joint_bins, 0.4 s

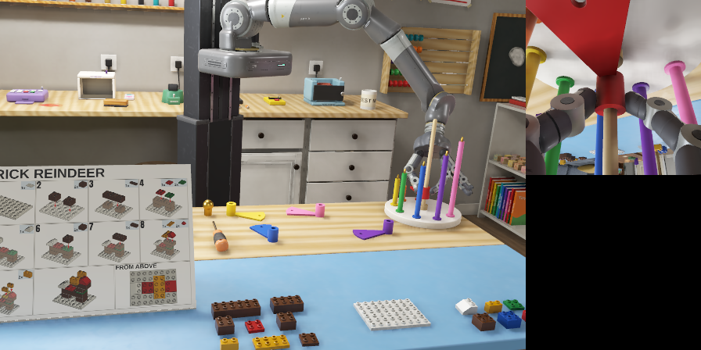R joints -23 78 14 64 138 -65 -118, 702 216 813, 26 -46 -85, 90 43 4, 20, tips 0 -26 175, 30 121 161, 0 18 177, -30 121 161. Torso joints 890. Base. Camera 1512 -1260 1311, -69 66 -29, 68 73 5

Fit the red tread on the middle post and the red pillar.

127 137 128 120 126 129 129 9 128 128 128 128 128 128 128 128 128 128 128 128 128 128 128 128
